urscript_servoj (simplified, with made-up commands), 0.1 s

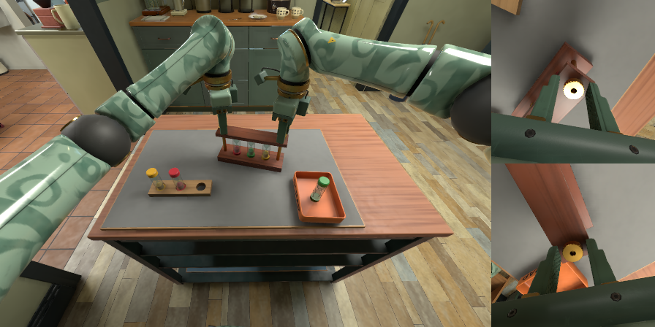R joints 113 13 -96 68 -116 109 130, 608 -66 915, 0 0 -100, 94 -34 0, 33. L joints 92 10 -55 63 121 -146 -152, 636 107 914, 0 0 -100, 96 28 0, 34. Torso joints 203. Camera 207 6 1233, 67 5 -74, 8 -100 0
right: servoj([1.9712, 0.2305, -1.6694, 1.1943, -2.0227, 1.8994, 2.2609])
right: rq_move(177)
left: servoj([1.6081, 0.1809, -0.9616, 1.0909, 2.1062, -2.5421, -2.6610])
left: rq_move(176)
set_torso([0.203])

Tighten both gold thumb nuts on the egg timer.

right: servoj([1.9876, 0.2264, -1.6975, 1.1890, -1.9884, 1.8789, 1.9687])
left: servoj([1.6382, 0.2009, -1.0281, 1.0936, 2.1189, -2.4719, -2.3992])
